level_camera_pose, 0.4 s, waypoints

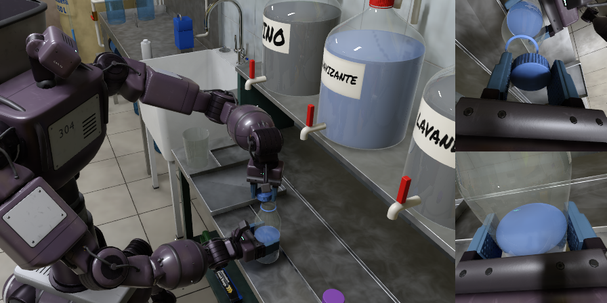R 109 949 981, 90 0 44, 44 1 -90, 76. L 94 784 985, 0 100 -1, -97 0 25, 47. Camera 1750, -1 55 84, 100 1 0
R527737495590500544544501410076 L523696496500600499403500525047

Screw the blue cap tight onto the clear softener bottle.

R527737495590500545545501410070 L525696493501600499403501524037
